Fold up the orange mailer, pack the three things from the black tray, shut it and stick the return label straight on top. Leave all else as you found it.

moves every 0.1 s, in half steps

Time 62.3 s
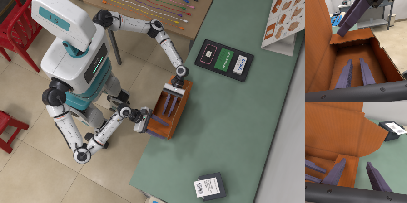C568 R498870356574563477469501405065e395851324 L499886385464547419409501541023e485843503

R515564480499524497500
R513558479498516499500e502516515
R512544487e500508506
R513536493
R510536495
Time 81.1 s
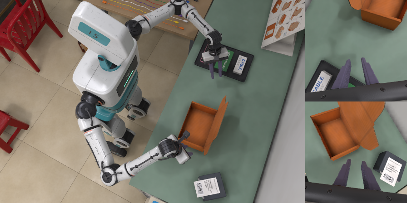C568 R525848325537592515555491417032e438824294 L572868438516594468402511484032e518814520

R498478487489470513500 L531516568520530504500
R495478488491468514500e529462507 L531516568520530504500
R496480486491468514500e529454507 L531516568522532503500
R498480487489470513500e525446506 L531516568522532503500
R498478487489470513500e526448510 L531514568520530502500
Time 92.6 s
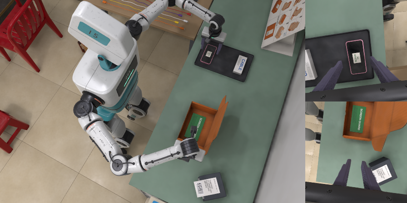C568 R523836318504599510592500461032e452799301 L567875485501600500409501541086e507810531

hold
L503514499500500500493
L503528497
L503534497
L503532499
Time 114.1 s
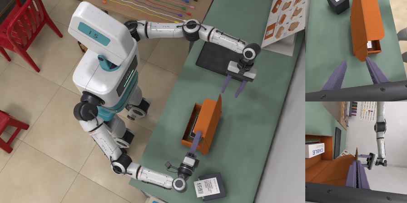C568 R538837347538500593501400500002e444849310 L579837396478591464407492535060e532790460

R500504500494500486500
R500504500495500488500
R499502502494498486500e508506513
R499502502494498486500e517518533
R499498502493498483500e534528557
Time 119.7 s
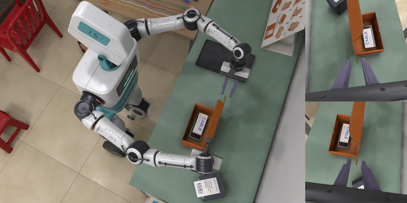C568 R546839322518591536593496463032e468808316 L576839396488591461407504537032e533789476

R514532509 L503532482
R507532513 L496532486
R507530513 L496530486
R504520508 L499518491
R501506503 L499506497
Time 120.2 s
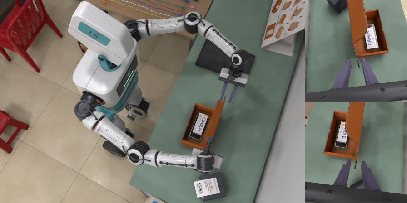C568 R549847324519591536593495463032e468813316 L576847392489591461407505537032e533793474

hold
hold
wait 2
R500500500500500500468 L500500500500500500468
hold
hold
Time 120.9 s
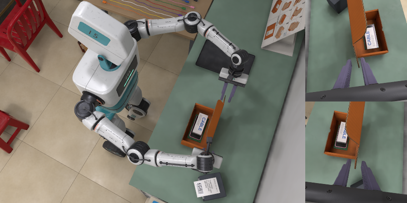C568 R549847324519591536593495463032e468813316 L576847392489591461407505537017e533793474

hold
L500500500
hold
R497500501500508500500 L497500501500492500500
R492500504501524498500 L491500501497476501500
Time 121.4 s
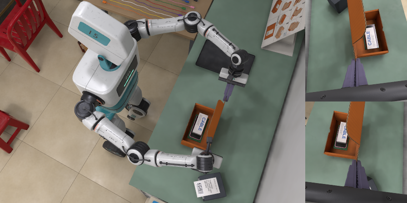C568 R549847324520591536592495461002e467814315 L576847392491591460406505535002e533793475

R489500507503534499500 L487500502497466501500e494488544
R489500509503536499500 L484500503497464501500e493484542
R491500510502536501500 L485500502497464501500
R491500510502538501500 L485502500499464504500
R491500510504538501500 L485500500499464504500
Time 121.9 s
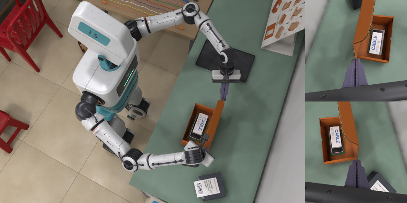C568 R546847326532590528573495432002e460825310 L573847393505590458400506501002e532790486

R490500512503538499500 L484500499497464501500
R490502512503538499500 L484502499497462501500
R492502512503536499500 L484502497497462501500e493480508
R492502512503536499500 L484502497497464501500e492476504
R491502514503536499500 L485502495496464499500
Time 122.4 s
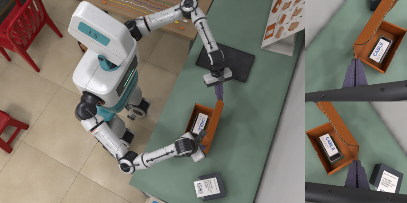C568 R543848329541589517548495412002e455833309 L569848392519589459405506469002e530785490

R491502514501536496500 L483502495496464499500
R493502517501536496500 L483502495496464499500
R493502517502536494500 L483504495494464498500
R493504517502536494500 L483504493494464498500
R493504517502536492500 L483504493493464496500
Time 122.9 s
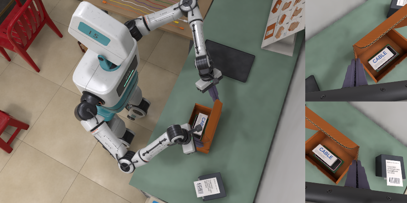C568 R541848333550587500511494401002e454838311 L564848391536587465424506436002e529780488

R493506517503534490500 L483506495491466495500e496482478
R492506518502534488500 L481508494490466493500
R490508518502532486500e496520511 L481508494490466493500
R490510518503532484500 L481510494488468490500
R491510516501530484500 L481512494487470489500
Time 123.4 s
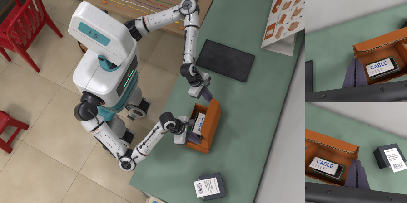C568 R539850337558580485480496402002e453845315 L560850390552580472447505416002e528777480

R488514517500528479500 L478514495485472487500
R486518517500524475500 L477518499483476482500
R485522514496518472500 L479522502482480478500
R484524512495514469500 L479526502483486476500
R482526509491508468500 L480528504484490472500e509530451
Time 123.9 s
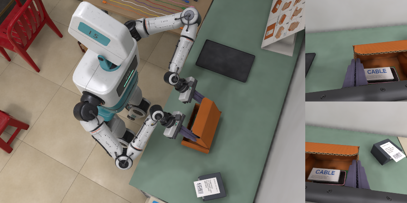C568 R535854341570564469458503409002e445856317 L555854389572564474468498405002e530781469

R482528509489504469500 L479530506484496470500e508538448
R483530507487500469500 L481532507487500469500e507548445
R486532506485500468500 L485536508487500469500e502560440
R489532503485500468500 L487536507487502467500
R489532503485498468500 L488536505489502467500e498590453
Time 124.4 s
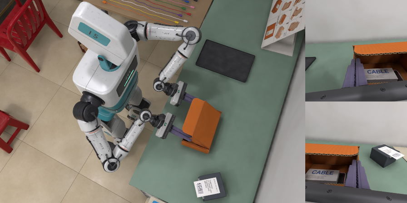C568 R531863344587531461458506410002e425865316 L550863391590531468468495405002e531795453

R491526503488498477500 L488528505491502476500e500578475
R495512503 L492516504495500488500e501542490
R500502500498500499500
hold
hold
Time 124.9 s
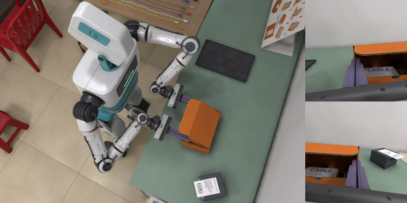C568 R529867344590518461459506409002e418866315 L548866391593519467468494406002e531806450

R501498498497498503500 L500504500501502503540
R499500497494496505500 L496502501501502503540
R497500497495496503500 L474500509502502501540e501512503
R499500497495498503500e497496495 L450496514504504499540e483478453
R499500496495498503500e500492492 L453492529504504499540e463428411
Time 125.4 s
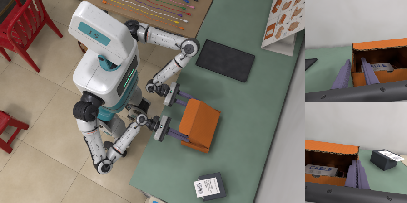C568 R529867344591519463462502407002e417865313 L542866393592519466466495406034e530805446

R497500495495496503500 L493492561504500499526e477434459
R495500494 L531494581506500500500e521476561
R498500499497498501500 L549484566514506502500e540476626
L548470534523514505500e525448640
L543460509530520505500e503422629
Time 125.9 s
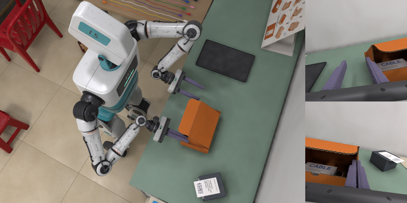C568 R528866343592519465465498406002e416863311 L549860408588526461458507410060e532791461

R500502500 L540460500532522506500e485418615
L539460496530522505500e473422605
L532462493529520507500e466434596
L518466489529520507500e466450582
L503468484529522507500e468464563
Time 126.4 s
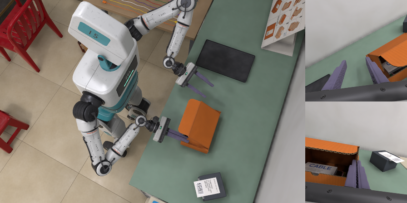C568 R528867343592519465465498406002e416863311 L557850406578543454440528425060e525773488

L491470481529522507500e473470546
L486472477529522507500e478474531
L484474476532522506500e481476519
L484474478532524506500e480476510
L484474478529522507500e484478505
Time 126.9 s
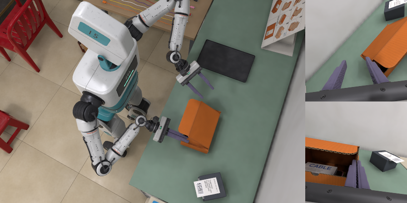C568 R528867343592519465465498406002e416863311 L553842400565561454424542450060e519765496

L484474478529522507500e490484497
L483480476530524505500e498488487
L479486473530524505500e498484472
L476498469529522507500
L475506465529522507500
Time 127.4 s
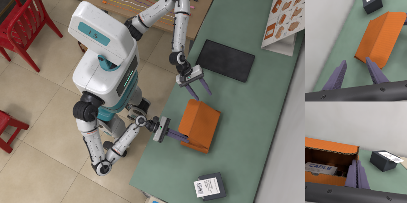C568 R528867343592519465465498406002e416863311 L547839392551576461414547480060e517760490

L476510463530522505500
L475512461530522505500
L475514461529524507500
L476512463529524507500
L474510462530522505500
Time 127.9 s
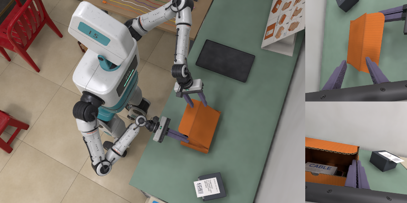C568 R528867343592519465465498406002e416863311 L540842382539588474410543512060e518758472

L474510462530522505500
L476512463528524505500
L479512468525520506500e494510433
L487518481516512503500e495508456
L496524492e501508484
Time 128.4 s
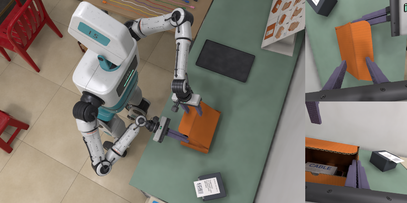C568 R528867343592519465465498406002e416863311 L535846374532594488413534535060e517760454

L502526501e504508495
L500524500
L500516500
hold
hold
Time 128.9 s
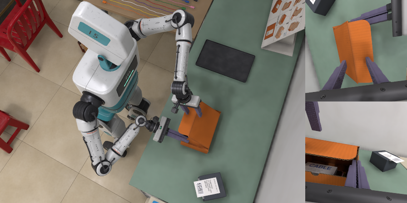C568 R528867343592519465465498406002e416863311 L535850374533594488413535534059e518762453

R500500500502500501530
hold
hold
hold
hold
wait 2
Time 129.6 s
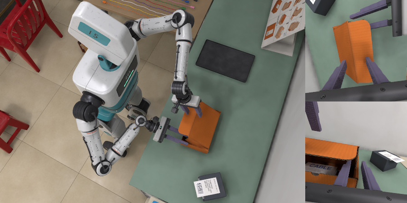C568 R528867343592519465465499406032e416863311 L535850374533594488413535534059e518762453

R481496507
R450490518
R441490494
R452494445e440456452
R478496424496494505500e443428434
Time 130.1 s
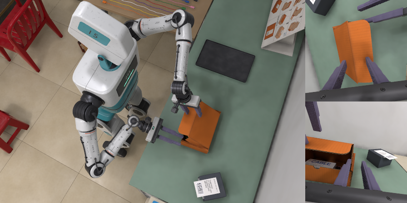C568 R517865340592520465465499406032e407859306 L535850374533594488413535534060e518762453

R503496436492484512500e462416436
R522494457488476517500
R530492470487474521500
R532492477486474523500
R532492479487474521500
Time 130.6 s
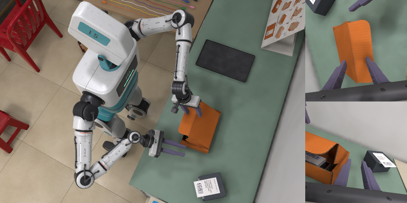C568 R522863328593530480483486402032e402838293 L535850374533594488413535534060e518762453

R532494477487474521500
R532494479487472521500
R532492479487472521500
R530492478487474521500
R529494480489474522500
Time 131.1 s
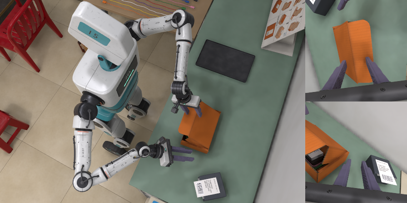C568 R531861322588548499515472405032e406824288 L535850374533594488413535534060e518762453

R530496484488474524500
R532498493486474523500
R534502504487474521500
R536504511487474521500
R536504513486472523500
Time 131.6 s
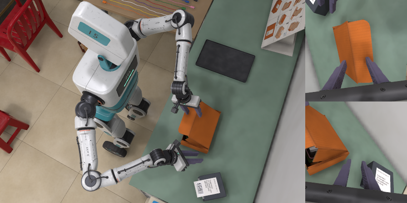C568 R541861320574566513543467416032e420817287 L535850374533594488413535534060e518762453

R535504515486472523500
R535504515487474521500
R535504515485474520500e578480527
R536504513485474520500e580474532
R536504511485476520500e580476538
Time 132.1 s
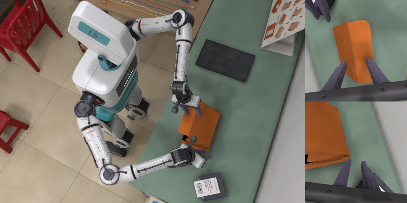C568 R550861324557580520567469432032e441812294 L535850374533594488413535534060e518762453

R534504511487476521500
R534502511487474521500
R534502511485474520500
R537508516485476520500
R538516525486478519500
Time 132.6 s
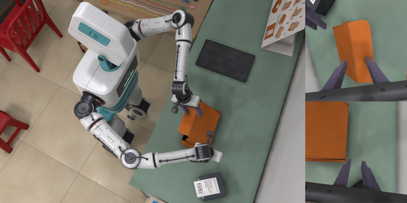C568 R560863328532593520588479457032e464807311 L535850374533594488413535534060e518762453

R538534539489484513500
R535552555
R532568565
R531570567497504495500
R520554557
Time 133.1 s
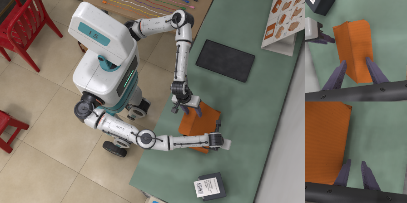C568 R569877343525595518592482464032e477812331 L535850374533594488413535534060e518762453

R494524532500500500500
R484504512 L503506499
R489500501 L505516497
L509524497
L514526494
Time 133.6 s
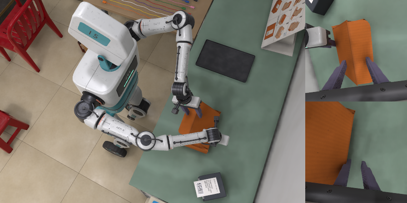C568 R568880348526595518592482464031e476813329 L536853374532594488413534535060e519764452

L517524493
L519522491
L521522492e505510491
L524522491e505510491
L519524493e505510491
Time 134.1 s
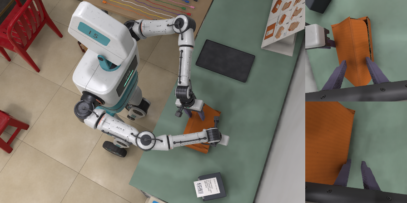C568 R568880348526595518592482464031e476813329 L540858372532594488413534535060e520767450

L509526497
L503528499
L498528499
L497528501
L497528501
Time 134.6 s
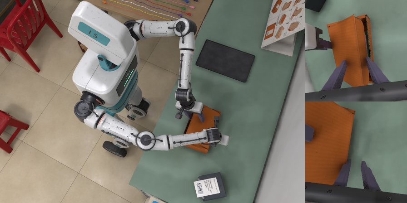C568 R568880348526595518592482464031e476813329 L540865372532594488413534534060e522770448

L497522501
L499514502
hold
hold
hold
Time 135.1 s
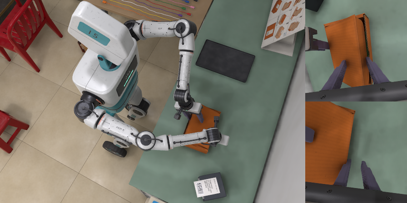C568 R568880348526595518592482464031e476813329 L539867372533593487413535534060e522771448

R503504499499500502519 L492504504505500512519
R508504496 L481502509509500524500
R512502495501500498500 L473500512510500528500
R511498497499500496500 L471498512512500529500e508518500
R510500495497500495500 L479504508513500531500e509528492
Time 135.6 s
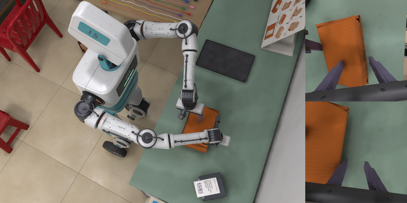C568 R570880347526595517591481464050e477813332 L534867374513599495408514536080e524774449

R511492493499500496500 L487510502511500531500e511538487
R509458490499502496500 L491522503508500521500e510534488
R507420485 L493530502503500509500e506522494
R496406472501496498500 L495532503e504516495
R485418462501490496500 L496530501e502514492
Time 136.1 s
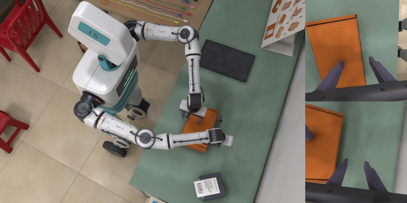C568 R571864342529594518591478465050e476806330 L533872375501600499407501536080e526781446

R473448452499488489500 L497522501
R462474448499488483500e435496400
R455490444500486479500 L501500503
R447488435500484475500 L510464509499500504500
R440486431499482470500 L526436519494500506500
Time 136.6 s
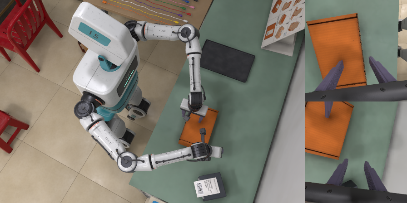C568 R559857326545587521589459478050e458806305 L535868376501600498407501536079e526781448

R439482428497482470500 L551442533487500507500e514486563
R439486428496482472500 L572466544483500507500e520502576
R441488427498482472500 L585480550481500509500e521516580
R440490423500482475500 L585482550481500509500e516522574
R441490421499484477500 L581480549481500507500e511522564
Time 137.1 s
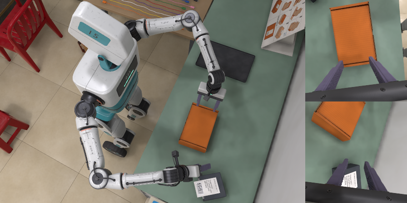C568 R544853308561574526578438492050e428813289 L552860387494598483407500536079e531782468

R440490423499486477500 L572482544484500505500
R440490423499486477500 L540492525491500503500
R441494421499486477500 L512498508
R443500421497484476500
R450516434497484476500
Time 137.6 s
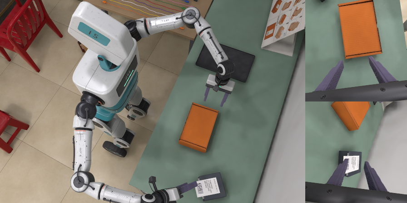C568 R526851284573558535561421504050e407817286 L562858393491597476407501537079e532785475

R468550461498484474500e474524504
R487568481497486476500
R497546495498492487500 L501500498
R500514500499498496500
hold
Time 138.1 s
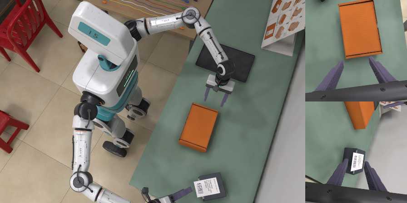C568 R523861281578548541549413509050e404822287 L562857393491597476407501536079e532785475

hold
hold
R502500501532520518500
R502500501566542536500
R500500500581550542500
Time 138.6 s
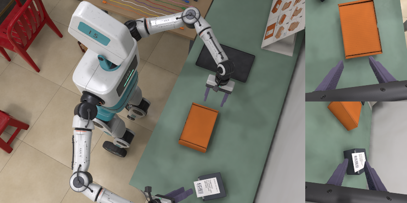C568 R523861281578548540561426472050e404822287 L562857393491597476407501536079e532785475

R498500499581550542500
R500500500581550542500e499484497
R499500502581550542500
R500500500579550542500
R500500500579550542500
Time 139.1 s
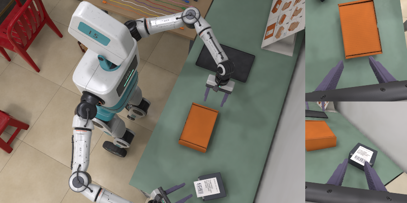C568 R523861281578548540547497412050e404819286 L562857393491597476407501536079e532785475

R500500500581550542500
R500500500581550542500
R500500500581550542500
R500500500581548542500e503484499
R500498500581550542500
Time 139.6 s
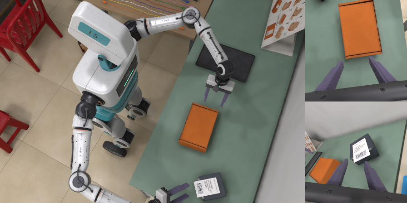C568 R523861281578548541492572431050e404816286 L562858393491597476407501536079e532785475

R500500500581550542500
R499502502581550542500
R502502501577546537500
R510510501549526511500e503524503
R518522503522508482500e504548508
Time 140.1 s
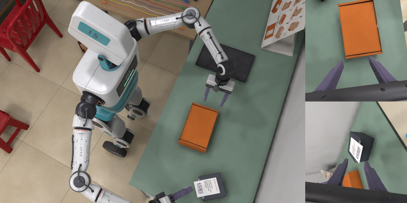C568 R524862281579545541455589490050e405817286 L562857393491597476407501536079e532785475

R520528502508500469500e508564513
R523524501504500466500e515570517
R520524502506500466500e522576524
R520524502506500468500e526578529
R524518503505502478500e530562526
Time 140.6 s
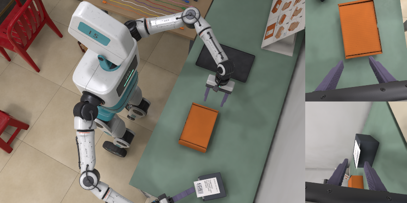C568 R530870282589514543485599497050e410836291 L562858393491597476407501536079e532785475

R530510505501502490500e531540520
R532506506500500494500e534526517
R529508507501500496500e535522515
R520504504e520514510
hold
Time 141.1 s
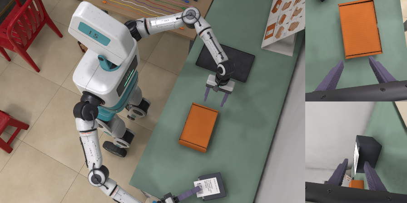C568 R537871283590510543490599498050e418843296 L562858393491597476407501536079e532785475

hold
hold
R500500500500500500460 L500500500500500500460
R500500500500500500460 L500500500500500500460
R500500500500500500460 L500500500500500500460
L500500500500500500460
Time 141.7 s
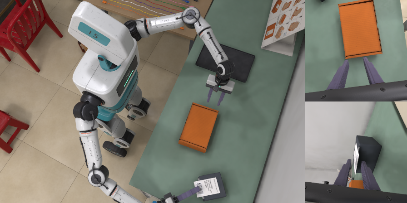C568 R537871283590510543490599498020e418844296 L562857393491597476407501536039e532785475

R500500500500500500469 L500500500500500500460
L500500500500500500460
hold
hold
hold
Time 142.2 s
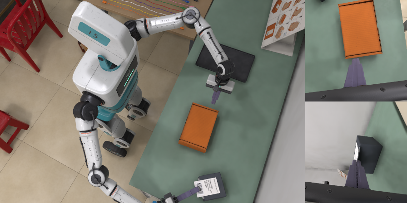C568 R537871283590510543490599498000e418843296 L562857393491597476407501536000e532785475

hold
R500502500
R496488499
R492470500e478498495
R482436498e463494492
